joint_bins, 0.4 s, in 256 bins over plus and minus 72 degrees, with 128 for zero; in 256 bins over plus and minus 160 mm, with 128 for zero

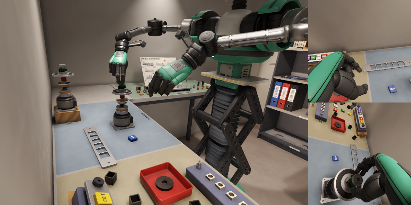R joints 96 54 -106 93 109 -44 -29, 523 -168 230, -1 -1 -100, 51 86 -1, 35, tips 15 21 125, 24 71 125, 6 72 125, -10 40 66, -22 39 60. L joints 86 64 -98 120 -137 48 -80, 503 138 249, 13 -47 -87, -97 -26 0, 19, tips 15 -23 124, 15 -71 126, 6 -43 74, -10 -41 66, -21 -39 59. Torso joints 350. Base. Camera 798 660 408, -46 -83 -31, -88 47 5

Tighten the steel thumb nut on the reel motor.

113 101 152 80 149 66 37 93 128 128 128 128 128 128 128 128 128 128 128 128 128 128 128 129 128 128 129 129 129 128 50 128 128 128 128 128 128 128 128 128 128 128 128 128 128 128 126 128 128 128
